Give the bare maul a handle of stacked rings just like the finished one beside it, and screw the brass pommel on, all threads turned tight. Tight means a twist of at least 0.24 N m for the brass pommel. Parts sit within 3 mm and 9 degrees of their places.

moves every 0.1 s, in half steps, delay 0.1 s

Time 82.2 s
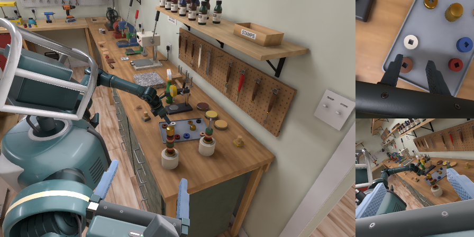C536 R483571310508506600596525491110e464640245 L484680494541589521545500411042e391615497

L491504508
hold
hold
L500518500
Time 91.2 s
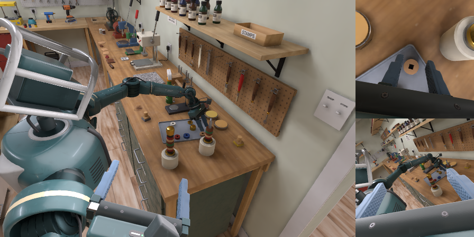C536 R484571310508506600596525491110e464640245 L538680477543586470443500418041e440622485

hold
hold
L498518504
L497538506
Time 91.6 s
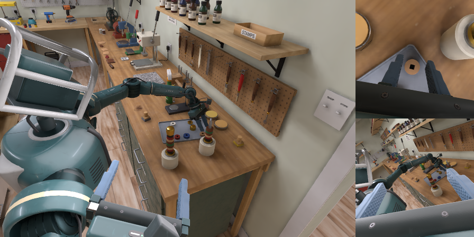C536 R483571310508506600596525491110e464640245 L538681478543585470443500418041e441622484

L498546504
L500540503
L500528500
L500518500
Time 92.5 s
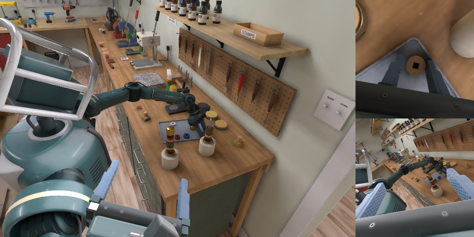C536 R483571310508506600596525491110e464640245 L537691478543585470443500418041e442627483

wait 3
L500500500500500500494
hold
hold
L499476499e497480506
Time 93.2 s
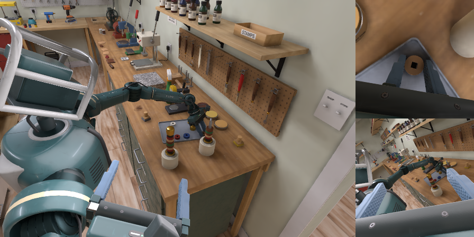C536 R484571310508506600596525491110e464640245 L537691478543585470443500418033e442627483

L496450496500496500500
L489430486500486500500
L479428473501474501500
L475428466500466500500
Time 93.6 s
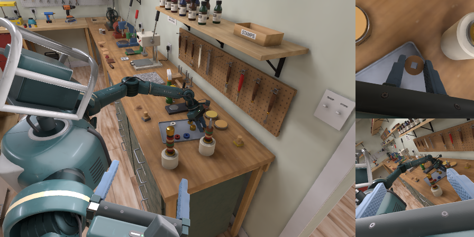C536 R484571310508506600596525491110e464640245 L536680476545586473449500414033e439621486

L474430464500464500500
L474434464499464501500
L474432464499464501500
L477436464499464501500
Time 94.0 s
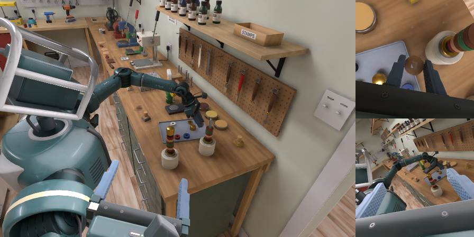C536 R484571310508506600596525491110e464640245 L531665469550585486472501404033e430612490

L481436460500464500500
L488440459500464500500
L492440457499462501500
L498442455499462501500e529458478
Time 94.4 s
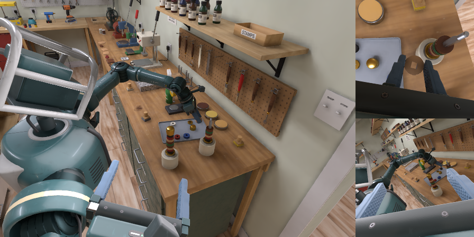C536 R483571310508506600596525491110e464640245 L527652460552585500498501400033e429604490

L504444455500464500500e535454472
L512448452500464500500
L517452451500464500500
L518462458500470500500
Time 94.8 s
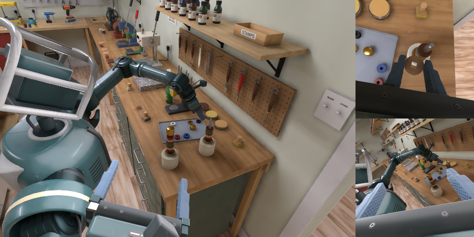C536 R483571310508506600596525491110e464640245 L529640450550585513524500403033e436595485

L518472466500478500500
L510486482500488500500
hold
hold
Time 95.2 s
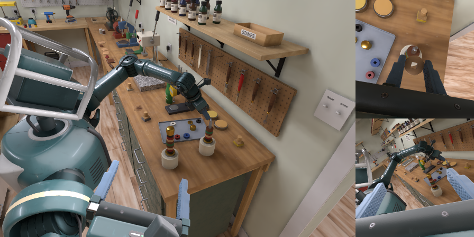C536 R484571310508506600596526491110e464640245 L532635444548585520538501407033e444591478

hold
hold
hold
L521502508
L539506515
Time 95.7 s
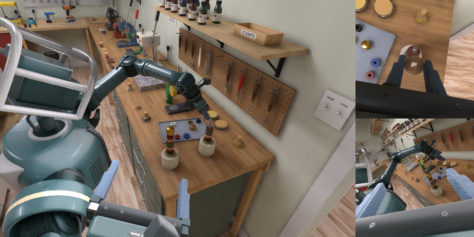C536 R484571310508506600596525491110e464640245 L531635445548585520537501407033e444591478

L543510516500498500500
L534514512
L518518507
L506524503
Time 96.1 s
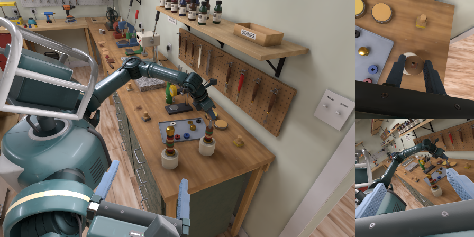C536 R484571310508506600596526491110e464640245 L539637448548585520538501408033e448592475

L500526500
L500526500
L500528500
L500532500
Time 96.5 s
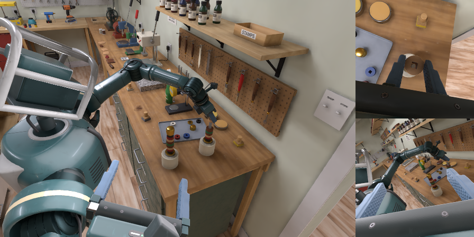C536 R483571310508506600596525491110e464640245 L540642448548585521538501408033e449595475

L500542500
L500546500
L500538500
L500520500499500499510
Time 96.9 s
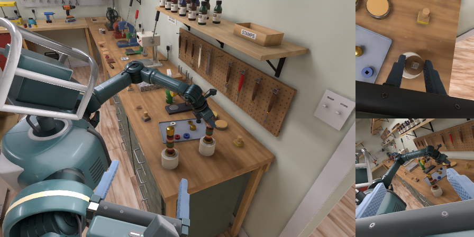C536 R484571310508506600596525491110e464640245 L540651448548585521538501408033e449598476

L500508500
hold
hold
hold
